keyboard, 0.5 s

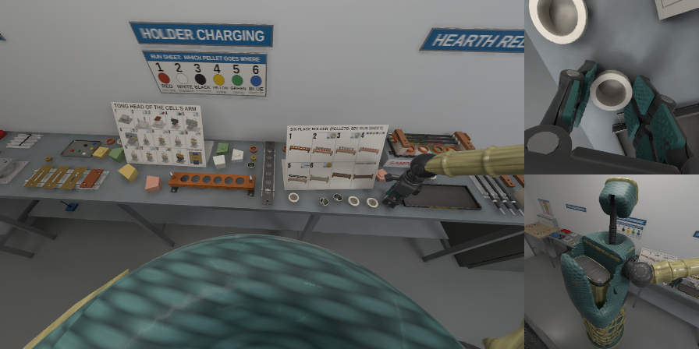R 573 755 413, 2 100 -2, 62 0 78, 44. Base. Camera 1637, 0 81 59, 100 0 0

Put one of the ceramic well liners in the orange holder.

> a14 r52 w2 q1 x4
